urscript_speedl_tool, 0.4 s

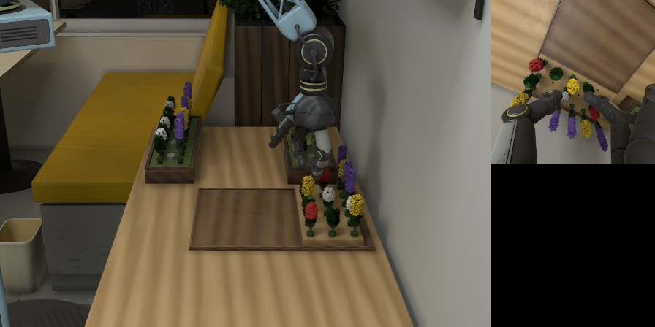R 150 621 1447, -1 100 1, -44 -1 90, 38, tips 0 -32 175, 30 124 157, 0 30 178, -30 122 159. Base. Camera 780, 0 39 92, 100 0 0

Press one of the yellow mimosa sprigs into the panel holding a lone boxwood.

speedl(in_tool([0.001, 0.001, 0.024, 0.00, 0.00, 0.00]), a=5)
rq_move(191)
set_thumb([0.000, 0.000, 0.000])
set_index([0.000, 0.000, 0.000])
set_middle([0.000, 0.000, 0.000])
set_ring([0.000, 0.000, 0.000])
set_base([0.000, 0.000, 0.000])
